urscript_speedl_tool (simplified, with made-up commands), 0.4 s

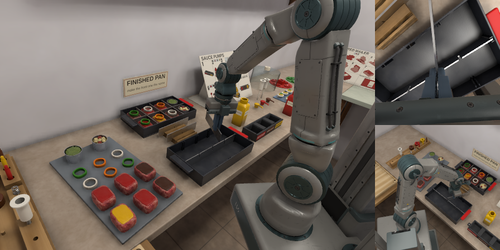R 171 466 756, -1 100 0, 97 0 24, 2. Base. Camera 578, 6 53 85, 99 -12 0

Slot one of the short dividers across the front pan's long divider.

speedl(in_tool([-0.043, 0.099, 0.005, -0.01, 0.00, -0.72]), a=5)
rq_move(254)
set_base([0.000, 0.000, 0.000])
